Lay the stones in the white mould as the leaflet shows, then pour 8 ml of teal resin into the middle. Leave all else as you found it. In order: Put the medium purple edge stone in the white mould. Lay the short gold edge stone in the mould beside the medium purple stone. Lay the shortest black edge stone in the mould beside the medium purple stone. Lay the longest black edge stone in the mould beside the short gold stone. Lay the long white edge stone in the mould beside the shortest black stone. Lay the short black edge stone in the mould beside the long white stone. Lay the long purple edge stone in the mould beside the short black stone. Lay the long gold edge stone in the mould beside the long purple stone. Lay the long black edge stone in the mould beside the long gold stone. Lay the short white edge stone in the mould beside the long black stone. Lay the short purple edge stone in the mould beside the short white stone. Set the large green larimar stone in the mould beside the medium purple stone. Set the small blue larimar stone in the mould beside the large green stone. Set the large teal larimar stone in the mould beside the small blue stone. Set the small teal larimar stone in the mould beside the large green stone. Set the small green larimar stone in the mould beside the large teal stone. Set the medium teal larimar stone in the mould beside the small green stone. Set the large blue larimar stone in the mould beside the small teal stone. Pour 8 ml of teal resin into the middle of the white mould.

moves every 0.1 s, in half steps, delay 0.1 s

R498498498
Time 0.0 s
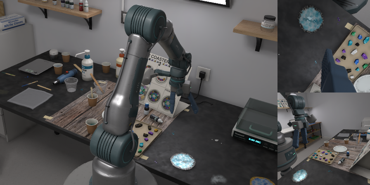C529 R550700571500600501403500524090e508580505

R499486490
R503466480498498500500
R505442462496494500500
R509426447492492503500
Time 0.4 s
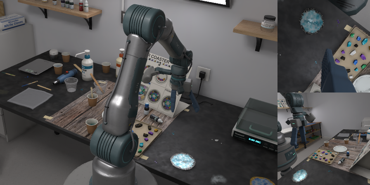C529 R551696568500600500403500523090e507579503

R512412433490492503500
R515404423488490503500
R516400415488490501500
R516402415488490501500
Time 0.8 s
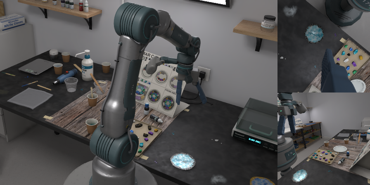C529 R554676553499600493401500516090e501575491

R515414421486490501500
R514428433488492501500
R511446447490494501500
R507460459492494501500
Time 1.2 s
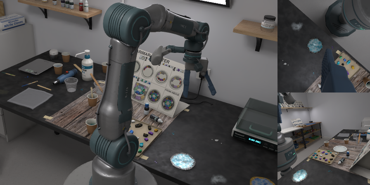C529 R557659537499599487400500510090e495573480

R504476472494496500500
R501488482496498500500
R499494490
R500496496498500500500
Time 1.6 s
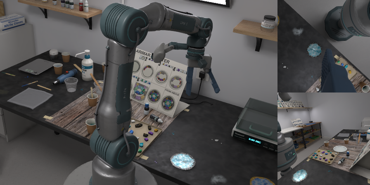C529 R558655532499599484400500507090e493572478

hold
R498498498
hold
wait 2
R496496496
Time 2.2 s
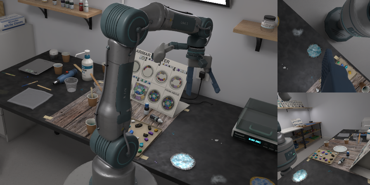C529 R558655532498598483400500507090e493572478

hold
hold
hold
B500501500
B501506500
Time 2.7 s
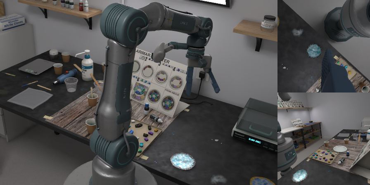C529 R558655532499598483400500507090e493572478

B502516500
B504526500
B505536500
B507545500
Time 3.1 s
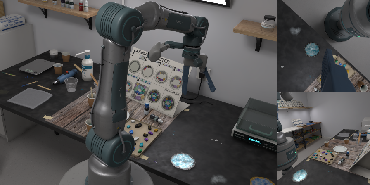C529 R552655534498599483400499507090e487572480

B508553500
B508559500
B509563500
B509566500
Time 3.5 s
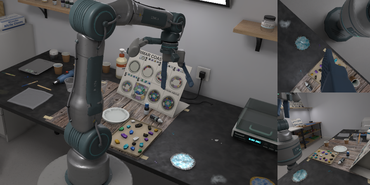C529 R531655543498598483400500507090e466572488

B509567500
B509566500
B509563500
B509558500
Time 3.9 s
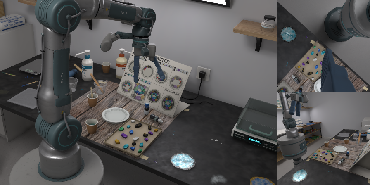C529 R504655553498598483400500507090e439572499

B508552500
B507545500
B505536500
B503526500
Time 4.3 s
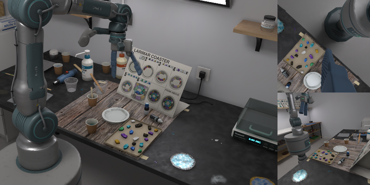C529 R482655562499598483400500507090e417572508

B502515500
hold
hold
hold
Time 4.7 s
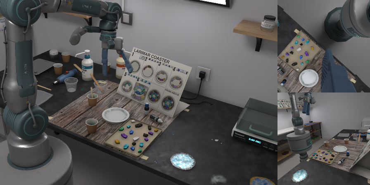C529 R475655565499598483400500507090e410572511

hold
hold
R498500498
R498508498e500510502
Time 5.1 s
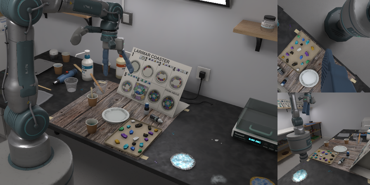C529 R476655565498598483400500507090e411572511

R498520498e500524500
R498534498e500536500
R498546498e502540502
R498548498e502542502
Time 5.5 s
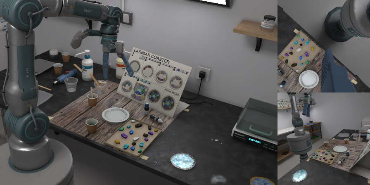C529 R476660565498598483400500507090e411577511

R498546498e502542502
R498540498e500542500
R498538498e500542500
R498538498e500542500
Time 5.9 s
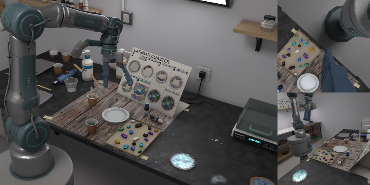C529 R476670565498598483400500507090e411586511

R498538498e500542500
R498538498e500542500
R498538498e500542500
R498536498e500542500
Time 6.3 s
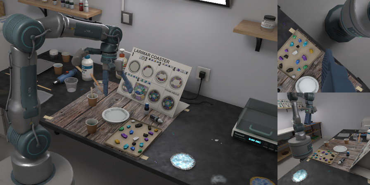C529 R476679565498598483400500507090e411595511

R498530498e500542500
R498516498e500530500
R498504498
hold
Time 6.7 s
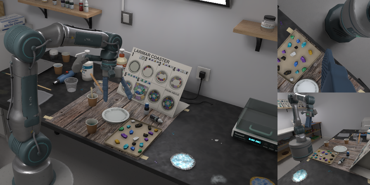C529 R476686565498598483400500507090e411604511

hold
hold
hold
R504504504500512500460
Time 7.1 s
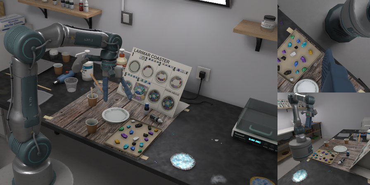C529 R476686565498598483400500507090e411603511

R513510509502526502460
R525520514502542502460
R531528518504556502460
R538536524506568502478
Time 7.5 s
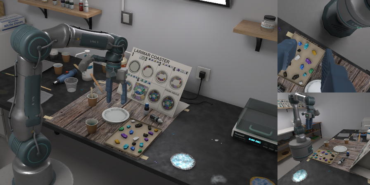C529 R480690567493599485405498531050e415604514

R542542527506576500500
R544546529506580500500
R544546529508582497500
R544546529508582497500
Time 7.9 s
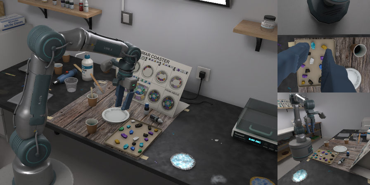C529 R489699574486599495438495578029e425606521

R544546529508580495500
R544548529506580494500
R544550529506580494500
R544550529506580494500
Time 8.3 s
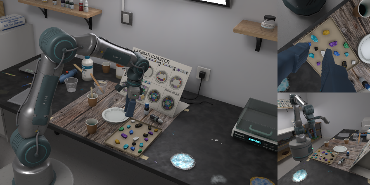C529 R500710580488599507495492600029e434609526

R544550529505582492500
R544550529503582490500
R544550529501580490500
R544550531501580490500
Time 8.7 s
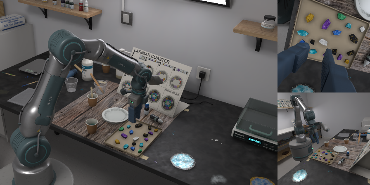C529 R510722587500599514554489584029e441612530

R544552531499580490500
R544552529499580490500
R544554529497582490500
R544554531497582490500
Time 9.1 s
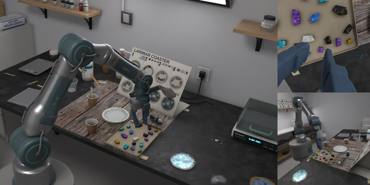C529 R520734593512599510592485537029e448618538

R544554531495578490500
R538548528495570492500
R532540522496560494500
R523530515498544496500
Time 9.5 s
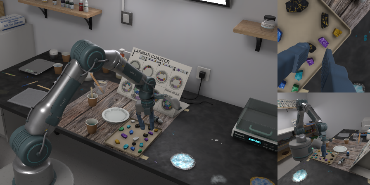C529 R530746600518598498597482482029e457628549

R517522511498532496500
R510512505498520496500
R504506504500510498500
R500502502500504500500
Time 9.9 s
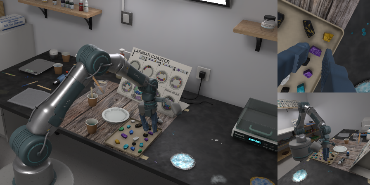C529 R533751602519598492590479462029e461634555

hold
hold
hold
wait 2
R498504498
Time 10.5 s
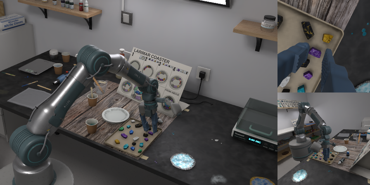C529 R533751602519598492590480461029e462635555

R498512500500498498500
R498514500
R496512500
R498508500
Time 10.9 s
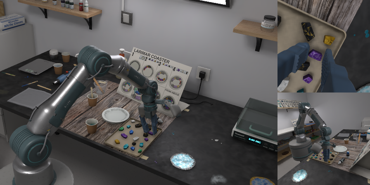C529 R533754602519598492590479462029e462636556

R498504498
R498502498
R498504498
hold
hold
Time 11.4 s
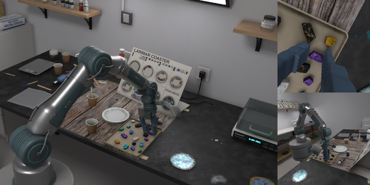C529 R533755603519598492590479462028e462637556

R500500498
R500498498
hold
R498498498500500498494
hold
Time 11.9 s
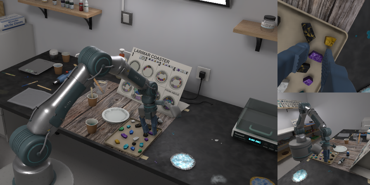C529 R533755602519598492590479462029e463637556

hold
hold
R498496498
R498482498
R498470500500498500500
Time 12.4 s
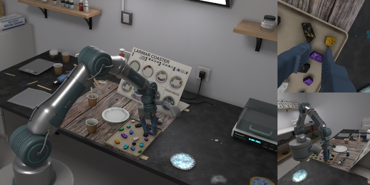C529 R533755602520598492590479462025e462637556

R492472505500488500500
R487484509500472502500
R479490515502454504500
R471492520502440504500
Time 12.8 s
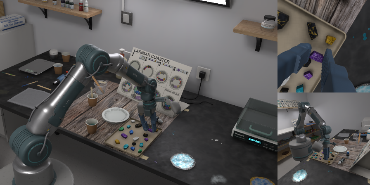C529 R532750604520598494594479472025e460634555

R464492524500426504500
R460492529500418504500
R460492531500414506500
R460492531500412506500
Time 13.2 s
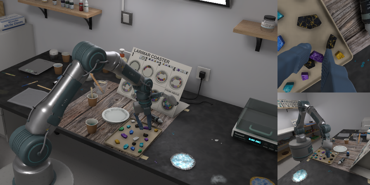C529 R525749609517598504596482524025e457631554

R458494531498412506500
R458494531498412504500
R460496529498412504500
R460496529498412504500
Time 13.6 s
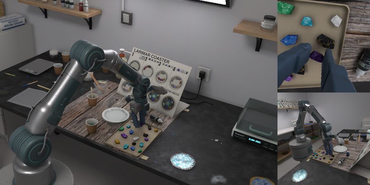C529 R516749616509599510561486578025e455630555

R458496531496412504500
R458496531496414502500
R460498529496414502500
R460498529496412500500
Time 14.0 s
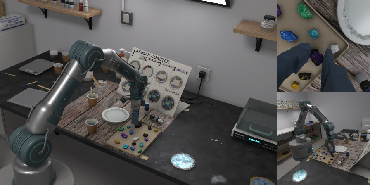C529 R508748623500600510499490600025e454632558

R460498529496412500500
R458498531498414500500
R460498531498414498500
R460500529498412496500
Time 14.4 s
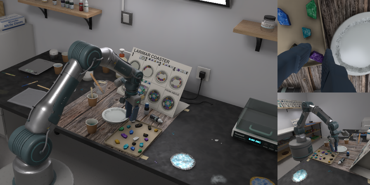C529 R499749630496600505438494578025e451634563

R458500529498412498500
R458500529498414498500
R460500531500414496500
R460502531500414496500
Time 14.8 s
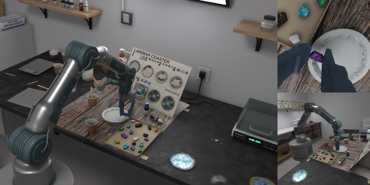C529 R491749637497600500403497522025e447636568

R460502529500414496500
R460502529502416496500
R464502526502424498500
R469504522502436498500
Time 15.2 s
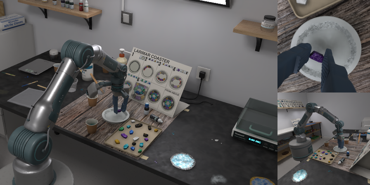C529 R482750643501600500409501458025e442636572

R477504516502452498500
R483502509502466500500
R488500507502480500500
R494500504502488500500
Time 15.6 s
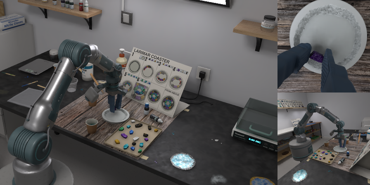C529 R477751647502600502432502427025e440637574

R496500500
R498498498
hold
hold
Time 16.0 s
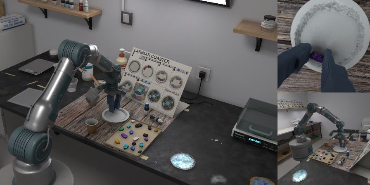C529 R476752648502600502436503423025e439637574

R494496500
R488494501500502498500
R488496501500504498500
R490498499
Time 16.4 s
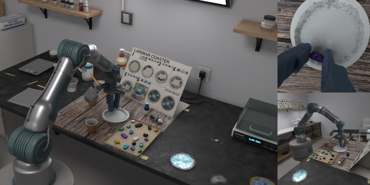C529 R475751649503600502435503424025e439637574

R494500498
hold
hold
hold
R498500498500502500500
